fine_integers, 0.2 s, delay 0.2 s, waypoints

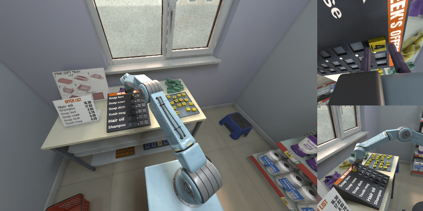R 751 253 117, 26 0 -97, 96 -5 26, 38. Camera 19 168 732, 67 -14 -73, -21 -98 0
75146,25336,11729,21340,20362,2856,3845

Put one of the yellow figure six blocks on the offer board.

71538,17921,12729,24454,17675,2420,3844
